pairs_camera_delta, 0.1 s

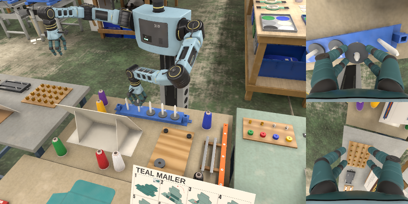R -566 -313 1309, 7 77 64, -7 64 -76, 49, tips 19 -33 131, 19 33 131, -19 33 131, -19 -33 131. L -95 -3 1362, 7 77 64, -88 -25 40, 39, tips 19 27 130, 19 -28 131, -19 -28 131, -19 26 131. Base. Camera 968, -7 -77 -64

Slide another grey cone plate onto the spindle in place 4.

R: position x=+0 y=+0 z=+0 grip=+1 thumb thumb_x=+0 thumb_y=+0 thumb_z=+0 index index_x=+0 index_y=+0 index_z=+0 middle middle_x=+0 middle_y=+0 middle_z=+0 ring ring_x=+0 ring_y=+0 ring_z=+0 | L: position x=+2 y=+31 z=+26 rotation rx=-0.1 ry=-0.2 rz=+0.2 grip=-15 thumb thumb_x=+0 thumb_y=-11 thumb_z=-3 index index_x=+0 index_y=+17 index_z=-5 middle middle_x=+0 middle_y=+19 middle_z=-5 ring ring_x=+0 ring_y=-17 ring_z=-5 | base forward=+0 left=+0 turn_left=+0.0
